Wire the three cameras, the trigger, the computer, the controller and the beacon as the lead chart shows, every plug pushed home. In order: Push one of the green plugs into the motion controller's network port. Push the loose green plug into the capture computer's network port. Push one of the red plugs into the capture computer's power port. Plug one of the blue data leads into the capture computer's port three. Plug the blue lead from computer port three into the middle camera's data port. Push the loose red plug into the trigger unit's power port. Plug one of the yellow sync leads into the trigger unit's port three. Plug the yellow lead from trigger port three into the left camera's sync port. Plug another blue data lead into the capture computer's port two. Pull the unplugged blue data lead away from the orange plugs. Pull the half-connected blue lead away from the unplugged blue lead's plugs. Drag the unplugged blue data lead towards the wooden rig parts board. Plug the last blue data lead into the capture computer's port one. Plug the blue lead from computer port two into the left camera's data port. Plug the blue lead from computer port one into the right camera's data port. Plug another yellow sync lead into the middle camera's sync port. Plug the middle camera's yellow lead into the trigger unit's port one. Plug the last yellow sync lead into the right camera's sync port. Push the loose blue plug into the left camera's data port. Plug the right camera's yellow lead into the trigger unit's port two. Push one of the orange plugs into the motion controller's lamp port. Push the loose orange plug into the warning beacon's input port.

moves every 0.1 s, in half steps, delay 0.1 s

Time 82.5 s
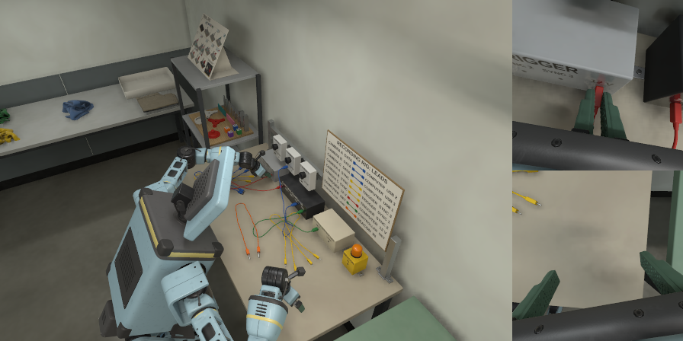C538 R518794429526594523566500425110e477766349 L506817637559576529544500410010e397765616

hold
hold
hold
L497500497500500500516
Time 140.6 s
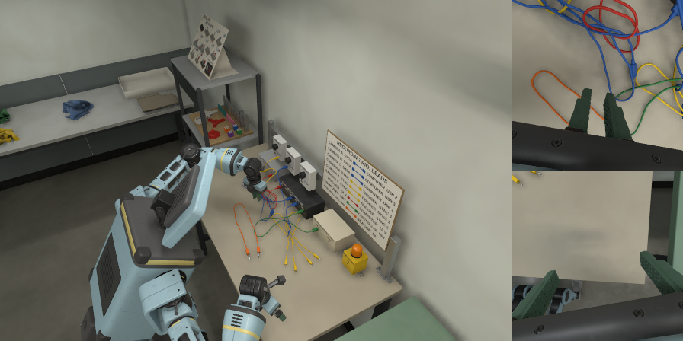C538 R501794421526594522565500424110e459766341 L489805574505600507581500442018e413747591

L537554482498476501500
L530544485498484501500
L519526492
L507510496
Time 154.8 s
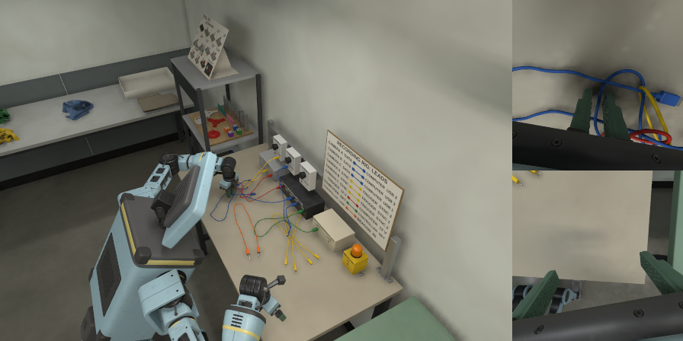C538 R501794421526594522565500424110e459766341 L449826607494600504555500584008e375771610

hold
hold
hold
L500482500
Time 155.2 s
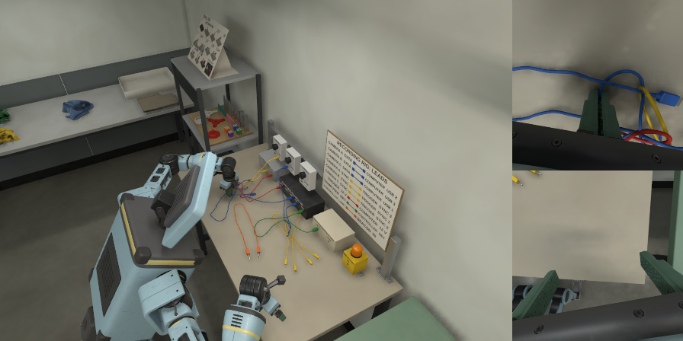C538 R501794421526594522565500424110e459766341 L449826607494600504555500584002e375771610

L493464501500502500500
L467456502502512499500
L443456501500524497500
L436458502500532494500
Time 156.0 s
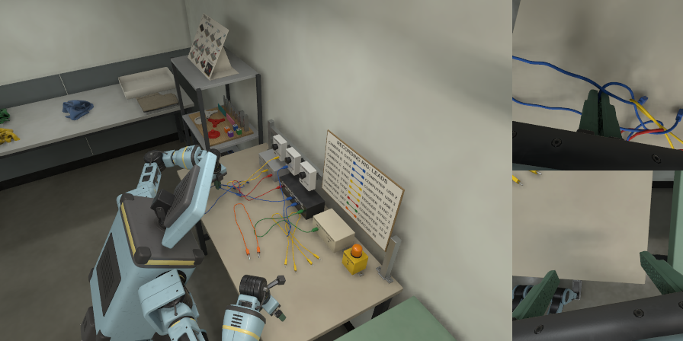C538 R501794421526594523565500424110e459766341 L434812608502600507578494562002e358766611

L480474507505536493500
L481472506505536493500
L481474506505536493500
L484478506505536493500
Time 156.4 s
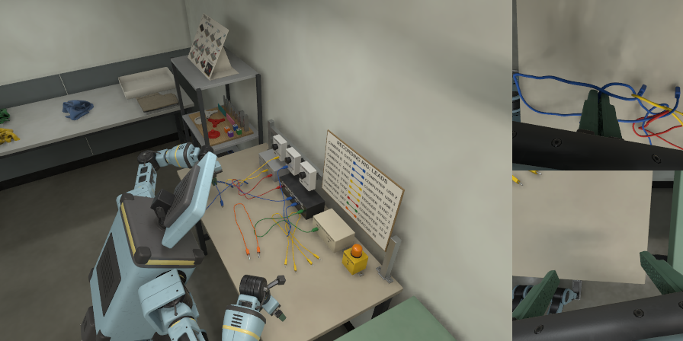C538 R501794421526594522565500424110e459766341 L429805609511599510593487535002e348766610

L485480507503538495500
L489484509506538498500
L493490511507536499500
L495494512506536500500
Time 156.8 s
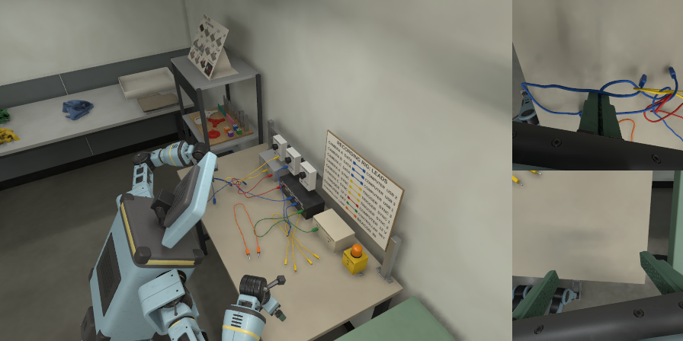C538 R501794421526594522565500424110e459766341 L427802611516598510598483507002e343766609

L496496514506536500500
L498496513508538501500
L498498513508538501500
L498498513508536501500
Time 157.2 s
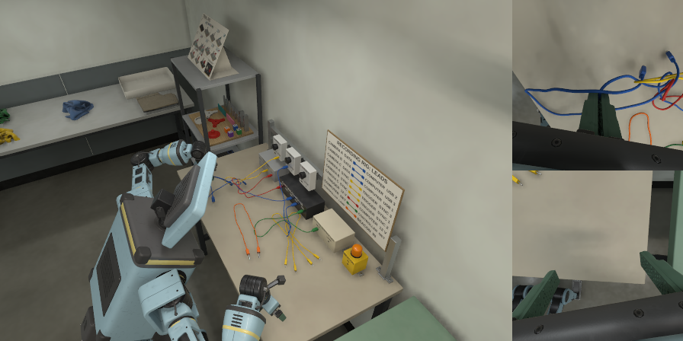C538 R501794421526594522565500424110e459766341 L426801614518598511596484479002e341766608

L496496514507536502500
L496496514507536502500
L498496513507536499500
L498496513507538499500
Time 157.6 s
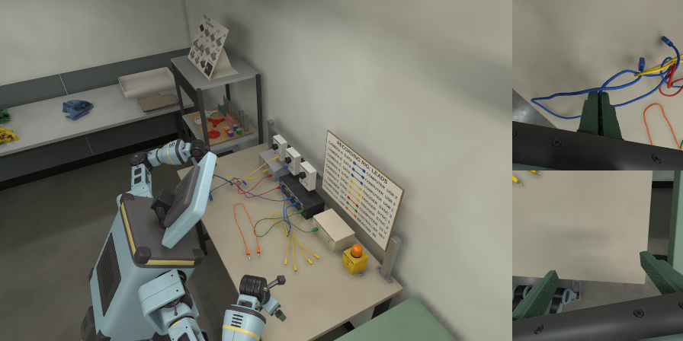C538 R501794421526594522565500424110e459766341 L426801617521597511587486453002e340766608

L498496513508538501500
L498498513507536502500
L498498513507536502500
L498498513507538502500
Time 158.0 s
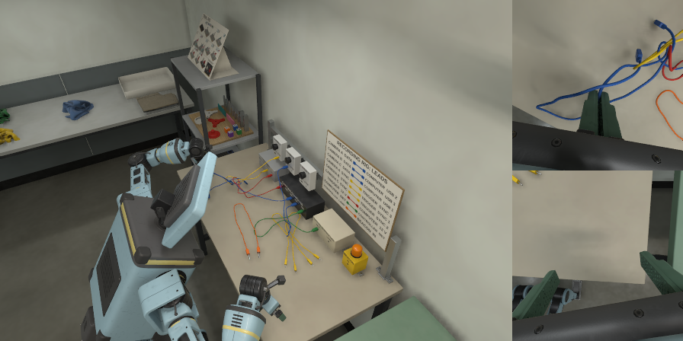C538 R501794421526594522565500424110e459766341 L425800620523597510571490430002e339766607

L498500513507538502500
L498500513507536502500
L499502514507536502500
L500504513507538502500
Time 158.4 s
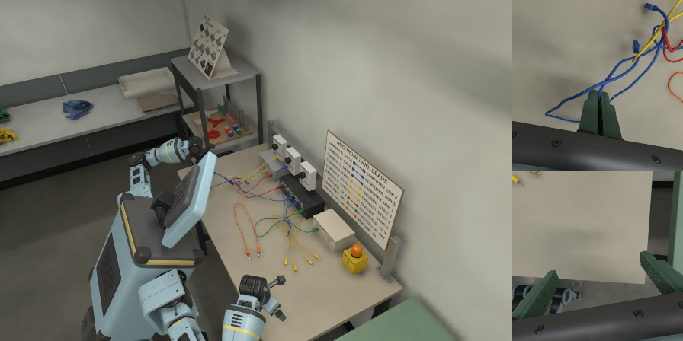C538 R501794421526594522565500424110e459766341 L425800622524597508549495413002e338767607

L500504513505538503500
L500504513505536503500
L500504513507536505500
L500504513507538505500
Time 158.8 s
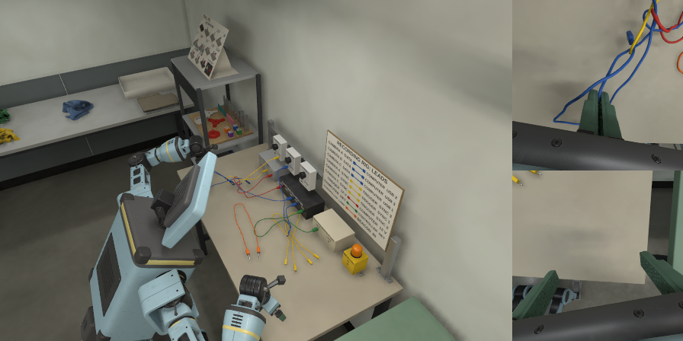C538 R501794421526594522565500424110e459766341 L425801625524597506523501403002e339767607

L500504513505538503500
L499506514505536503500
L499506514508536504500
L500504513508536504500
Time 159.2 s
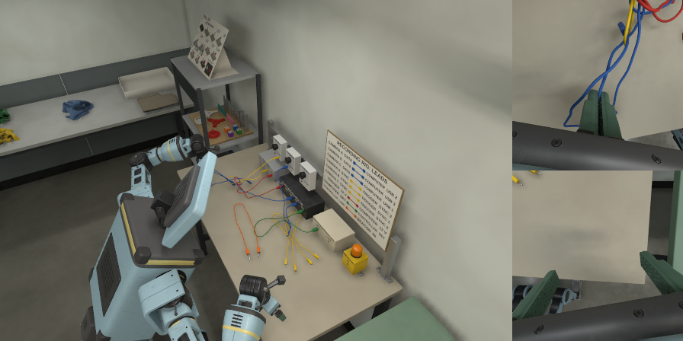C538 R501794421526594522565500424110e459766341 L425802628523597504499505400002e340767608

L500504513505538503500
Re500502500 L500506513505538503500e507494502
L505514512505536506500
L515534508502530512500
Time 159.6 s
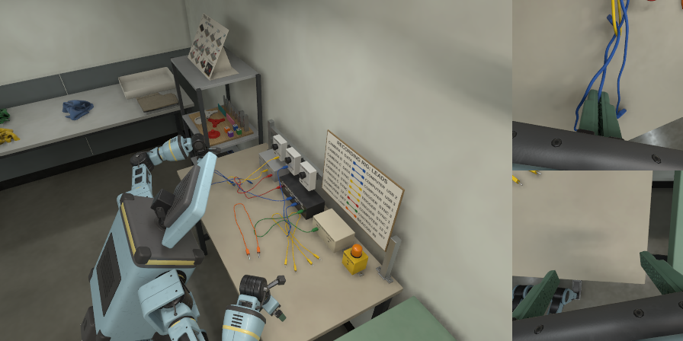C538 R501794421526594523565500424110e459766341 L426804631521598503468509406002e342766608

L525560502496526520500
L530568498494518518500
L524564498494512515500
L514554498498506510500
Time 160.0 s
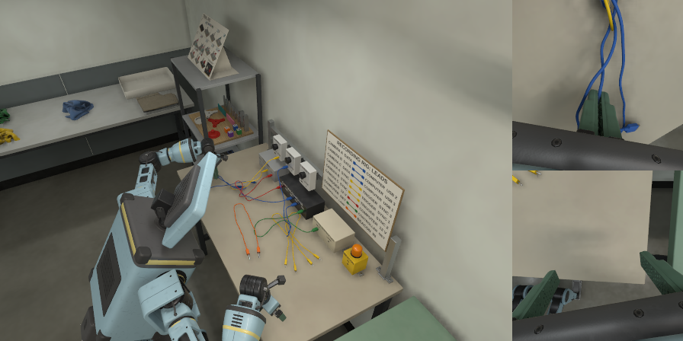C538 R501794421526594522565500424110e459766341 L431817631508600497454501411002e353768611

L507546499
L502538499
L499528498
L499514498
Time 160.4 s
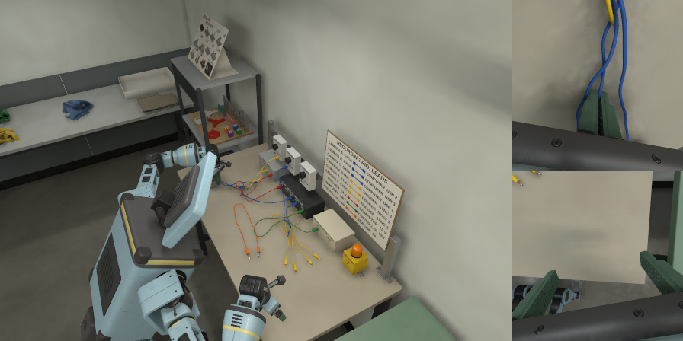C538 R501794421526594522565500424110e459766341 L432825631506600497453500412002e355770611

L500504500
hold
hold
L500500500500500500516
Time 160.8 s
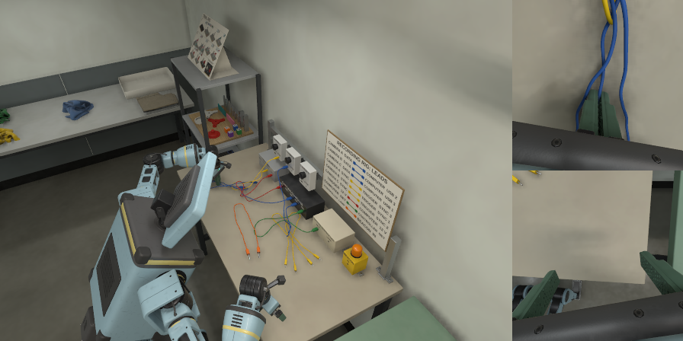C538 R501794421526594522565500424110e459766341 L432826631506600497453500412002e355770611

hold
hold
hold
L502498499
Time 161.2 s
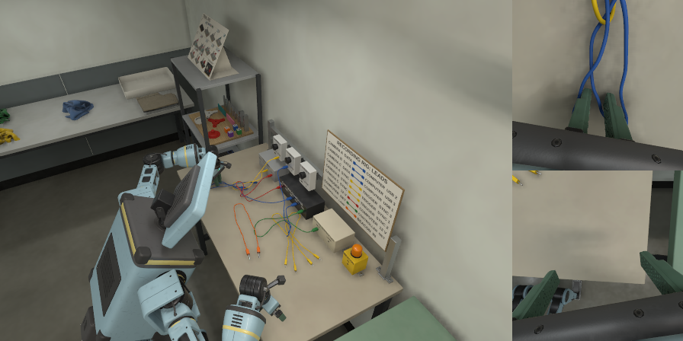C538 R501794421526594522565500424110e459766341 L432826631506600497453500412018e355770611

L506490492
L514476486
L520456478e515482503
L525438474
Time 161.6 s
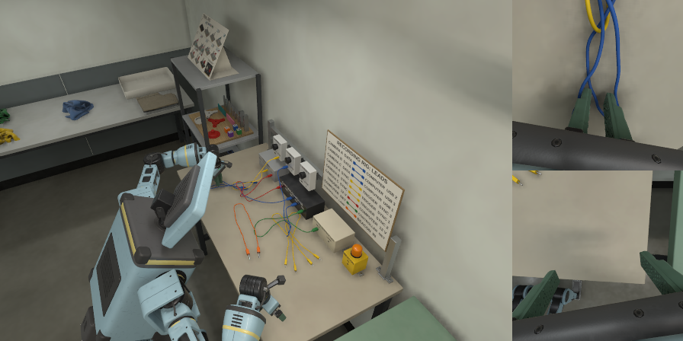C538 R501794421526594522565500424110e459766341 L434821628506600497453500412018e356769611

L525432474
L522440476
L517458483
L511474488
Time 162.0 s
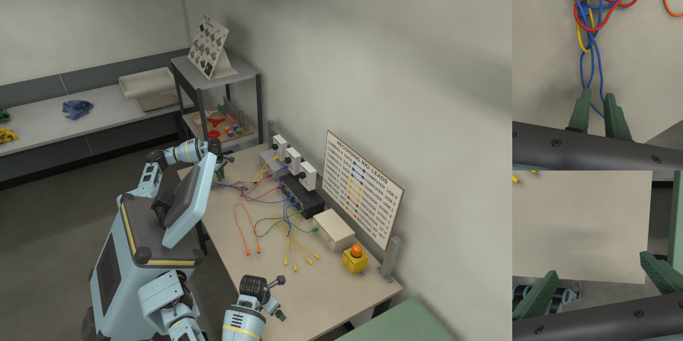C538 R501794421526594522565500424110e459766341 L439808623506600497453500412018e361765611

hold
hold
L501500502
hold
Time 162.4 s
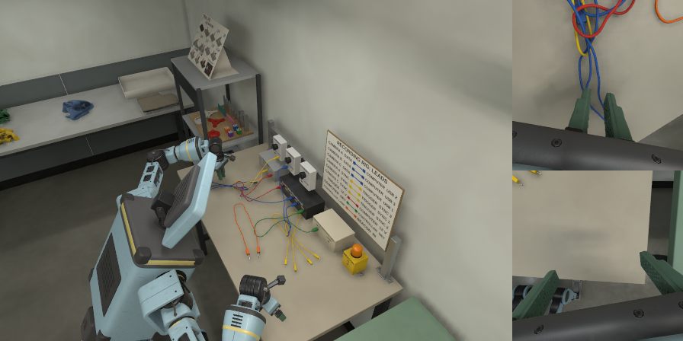C538 R501794421526594522565500424110e459766341 L439807622506600497453500412018e361765611

L498500501
L486498512
L474496525500498500500
L454504544500494500500
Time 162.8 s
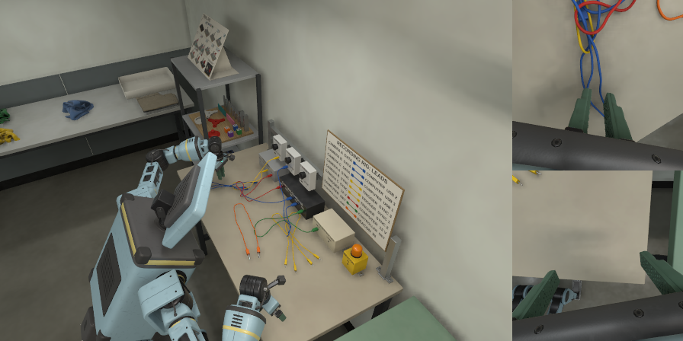C538 R501794421526594523565500424110e459766341 L438807624506600497453500412018e360765611

L441516558500492500500
L443534553500492500500
L454544542500494500500
L471538527500496500500
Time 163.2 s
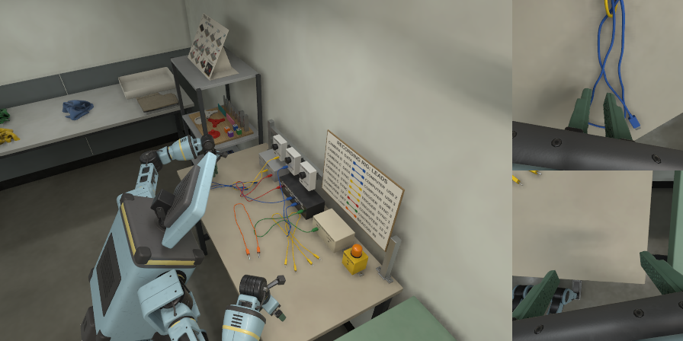C538 R501794421526594523565500424110e459766341 L426813635507600497458500409018e351767610

L486524514
L494510505
hold
hold
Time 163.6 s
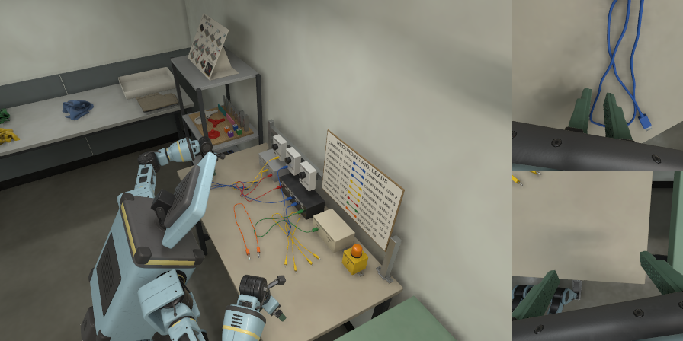C538 R501794421526594522565500424110e459766341 L424816637507600497459500409018e349768610

hold
hold
hold
L503500500
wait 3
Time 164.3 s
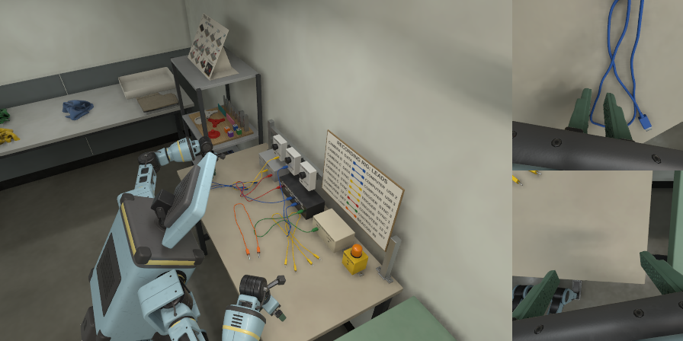C538 R501794421526594522565500424110e459766341 L424816637507600497459500409018e350768610

L497516497500496500500
L495532494500494500500
L495536494498494501500
L496532495500494500500
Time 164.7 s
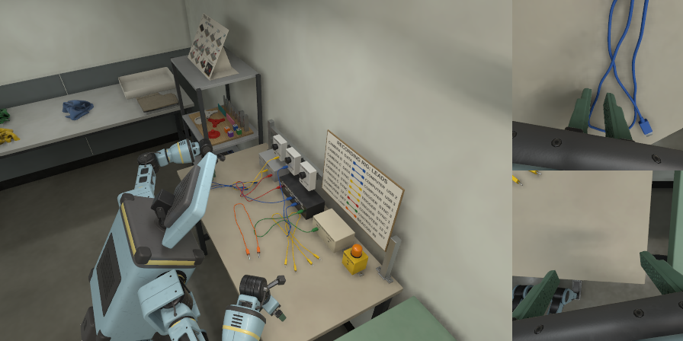C538 R501794421526594522565500424110e459766341 L423821637507600497462500408018e348769610

L499528498
L499524498500498500500
L499522498
L500518500
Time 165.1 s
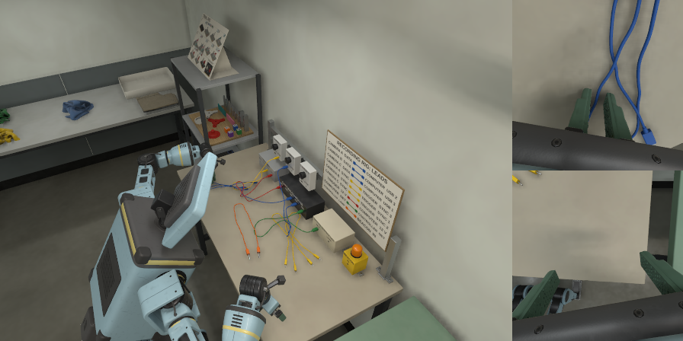C538 R501794421526594522565500424110e459766341 L423826636507600497464500407018e348770610

L500510500
L500504500
hold
L500504500500500500482
hold
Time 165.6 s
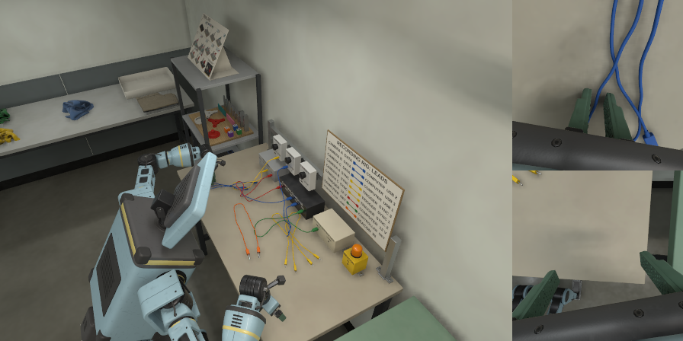C538 R501794421526594523565500424110e459766341 L423827636507600497464500407018e348770610

hold
hold
hold
hold
L500488500
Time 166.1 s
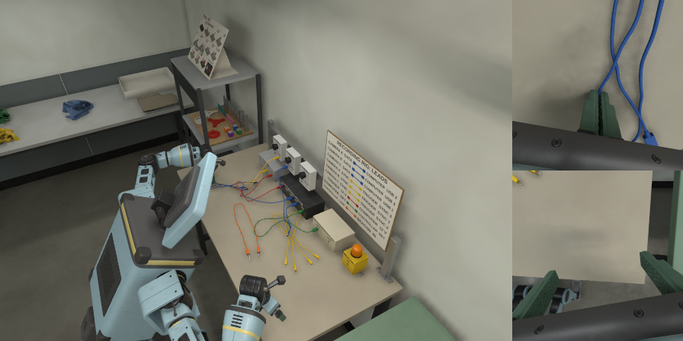C538 R501794421526594523565500424110e459766341 L423827636507600498464500407002e348770610

L498468501
L491450505502500499500
L481442511503500497500
L463440521505500493500
